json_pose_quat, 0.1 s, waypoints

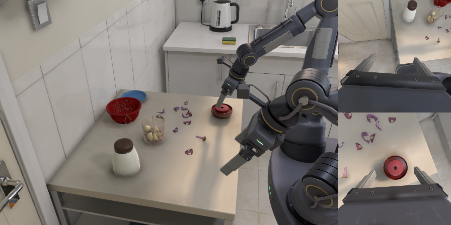R 365 -305 961, 32 -11 -94, -33 -94 0, 110. L 309 282 1151, 53 -12 -84, -21 -98 0, 110. Base. Camera 315 846 1610, 21 -82 -53, -97 -23 -3
{"right": {"position": [0.365, -0.305, 0.961], "rotation": [0.028, 0.971, -0.164, 0.170], "gripper": 0.110}, "left": {"position": [0.309, 0.282, 1.151], "rotation": [0.031, 0.953, -0.101, 0.283], "gripper": 0.110}, "base": [0.000, 0.000, 0.000]}

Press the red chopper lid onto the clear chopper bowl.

{"right": {"position": [0.365, -0.305, 0.941], "rotation": [0.028, 0.971, -0.164, 0.171]}, "left": {"position": [0.309, 0.283, 1.151], "rotation": [0.032, 0.953, -0.101, 0.285]}, "base": [0.000, 0.000, -0.001]}
